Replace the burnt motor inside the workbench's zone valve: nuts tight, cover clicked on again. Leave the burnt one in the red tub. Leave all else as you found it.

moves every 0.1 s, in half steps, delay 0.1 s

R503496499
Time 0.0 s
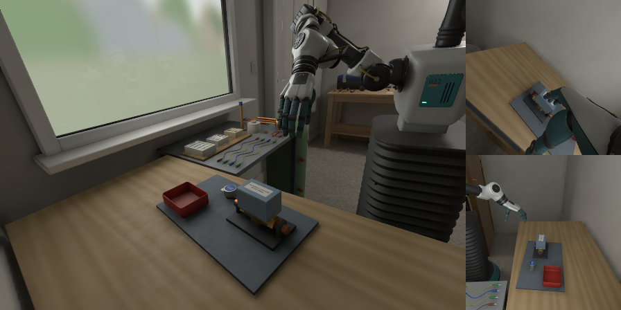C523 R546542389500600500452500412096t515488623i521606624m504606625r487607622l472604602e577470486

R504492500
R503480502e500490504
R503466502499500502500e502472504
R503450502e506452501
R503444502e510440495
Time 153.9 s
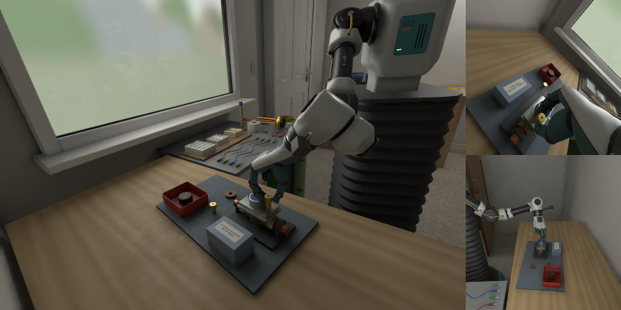C523 R519573356500600500408500538017t515530624i523563625m507562625r490542556l478542551e581537413

R503496502500386500500m500501500r500500501
R502494501500384500500i500501500m499502500r500498503l500499501
R501496503499382502500t500499500r500498506l501498505
R501496503499384502500
R503496502500384500500r500500504
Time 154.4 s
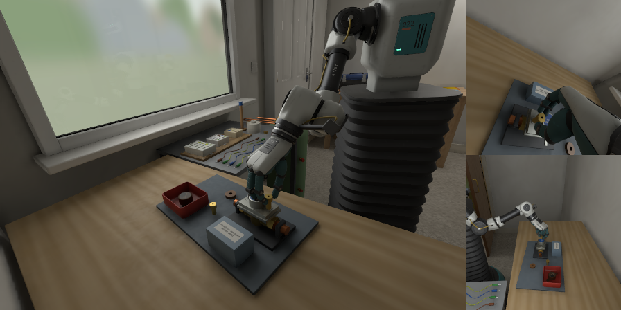C523 R519573356499600500423500436019t515530624i523564625m507564625r490540561l479540555e573550439

R502496501500384500500i500501500r500501503l500500502
R502496501499384497500r500500502
R502496501499388497500r500500502l500500502
R500494500499390497500r500500502
R500496500501392498500r500500502l500500502
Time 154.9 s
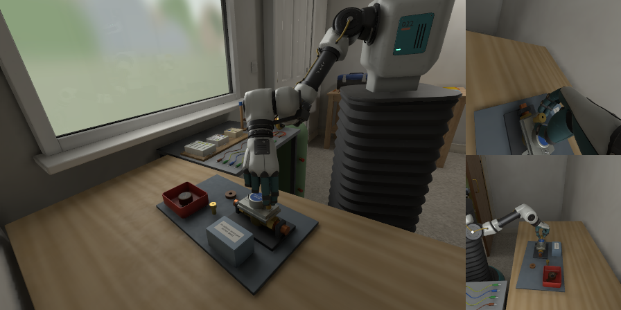C523 R519573356499600500501500400020t515530624i523565625m506564625r490541565l478540557e557544448

R500494500501394498500
R503494499499408497500t500503500i500497500m500496500
R503494499498442499500
R503496502498476499500i500496500m500496500
Rt500498500i500496500m500496500
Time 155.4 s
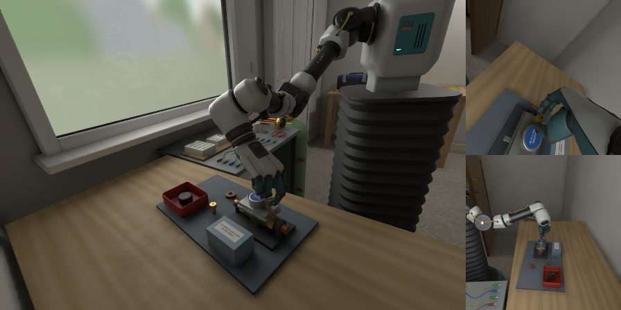C523 R519573356500600500566500425015t515531624i523562625m506561625r490541566l478540559e550531434

Ri500496500m500496500
Rt500501500i501500500m500499500
Rt501509498i499497499m499496498r500500498l501500499
Rt501517495i499494497m499493496r500500497l501500497
Rt501514496i499494498m500494497
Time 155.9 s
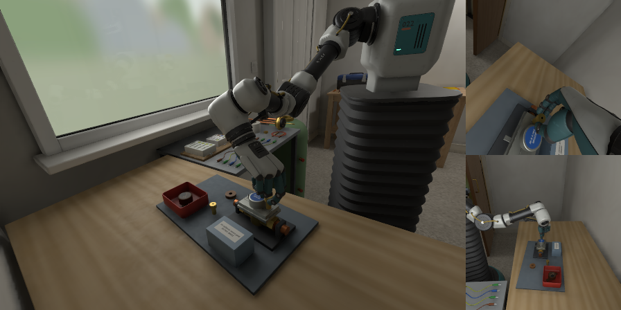C523 R519573356500600500567500425012t515532624i524560625m506559625r490541565l479540558e550531433

Rt501512497m500494497r500500497l501500498
Rt501511497r500500497l501501498
Ri499494498l500500498
Rr500500497l500500498
R503496502502528501500
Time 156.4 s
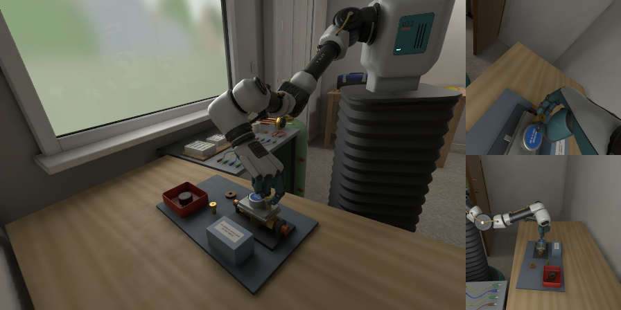C523 R519573356500600500566500425011t515534624i524560625m506559625r490541561l479540554e550531433

R503496502502568501500r500501497l500501498
R503496502500598500500
R503496502497604501500t501513496i498493498m500493497r499501498l500501498
R503496502499608502500t501516494i498492497m500491496r499501498
R504496500499612502500i498491497l500501499
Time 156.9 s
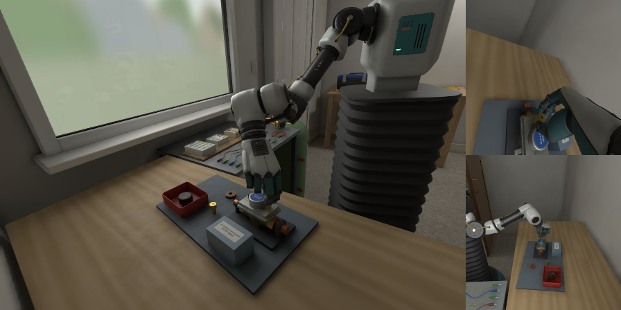C523 R519573356500600500508500400011t515534624i524560625m506559625r490541557l479541552e553540446

R504496500500616500500r500501499
R504496500500616500500m499491496r500501499
R503496499500616500500
R503496499502620501500
R503496499502618501500
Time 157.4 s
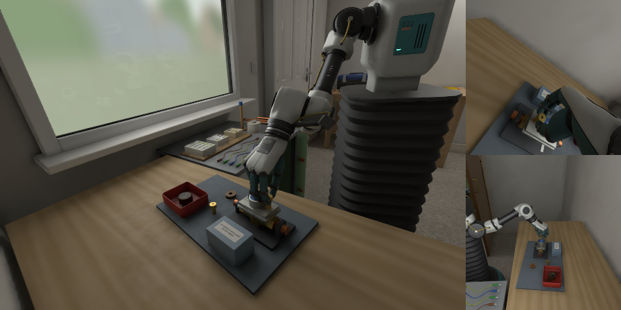C523 R519573356501600499421500438010t515534623i524559625m506559625r490543556l478542551e571550441

R504496500502618501500
R504496500502616501500
R503496499503618499500
R502494501503614499500
R502494501502602501500
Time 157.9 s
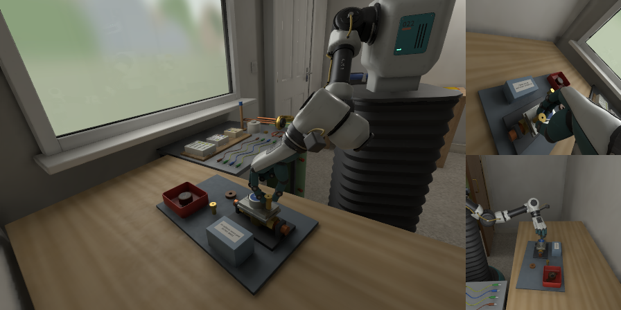C523 R519573356500600499410501543010t515534623i524559625m506558625r490543556l478542551e581538414

R502494501502592501500m500492497
R503494502500566500500t501508498i499496499m500496499
Rt500499500i500501500m500501500
R503496502500486500500t500498500i500502500m500502500
R503496502500446500500t500498500i500503500m500503500
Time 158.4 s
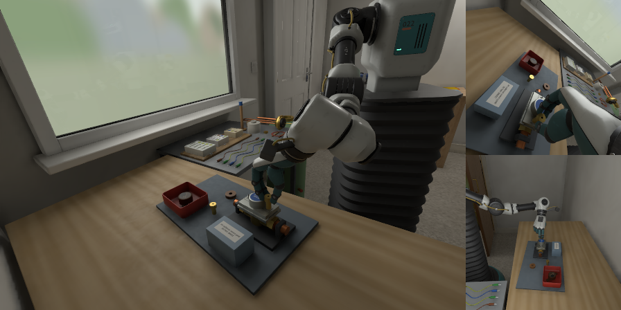C523 R519573356500600500438500578013t515532624i524561625m506560625r490543556l478542551e578525404

R503496502500418500500
R503496502500402500500
R503498502500390500500i500501500m500502500r500499501l500499501
R502498504499384502500
R501496503499384502500r500499502
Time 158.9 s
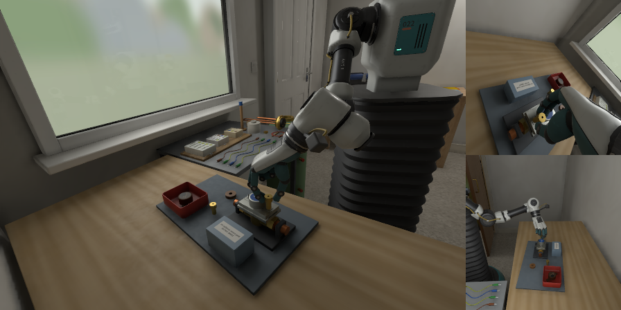C523 R519573356500600500401500512017t515531624i524563625m506563625r490542556l478541551e582542419

R501496503500384500500t500499500i500501500m500501500r500498503l500500502
R502496501500384500500t500498501r500499506l501499505
R503496502500384500500l500499504
R502496501498384499500r500500503
R502496501498384499500r500500502l500500502
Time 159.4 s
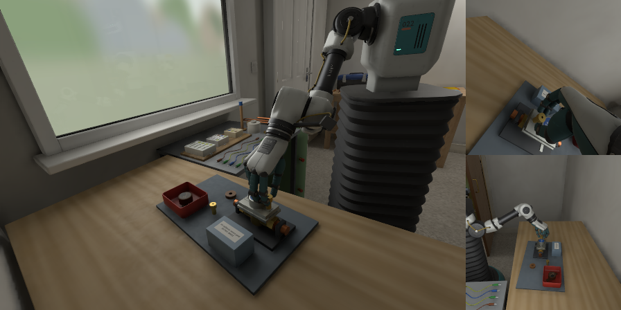C523 R519573356499600501444500417020t515529625i524564625m506564625r490540563l478540556e567549444

R502496501499386497500r500500502
R502496501501388498500r500500502l501500502
R500494500501392498500r500500502
R500496500499394497500
R500494500499394497500t500502500i500499500m500499500l500499501
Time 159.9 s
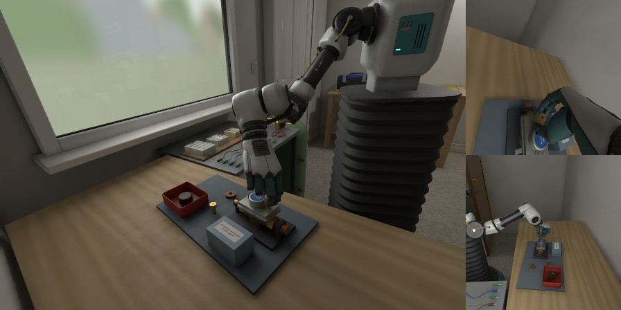C523 R519573356499600501526501403021t515529625i524564625m506564625r490540566l479540558e554540446

R502494501498418499500t500506500i500496500m500495500
R504492500498454499500i500496500m500495500
Rt500506500i500495500m500495500
Rt500500499i500495500m500495500
Rt501503499i500499500m500499500
